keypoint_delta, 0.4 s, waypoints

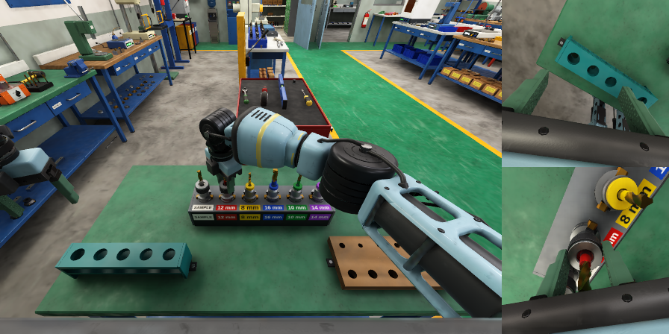R -78 452 419, -1 100 1, 66 1 -75, 42. L -439 339 259, -1 100 1, 94 0 35, 90. Base. Head 0 42. Camera 599, 0 67 74, 100 0 0

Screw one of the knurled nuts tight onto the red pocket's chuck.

R501501500552501505446500494 L500500500 B500500500
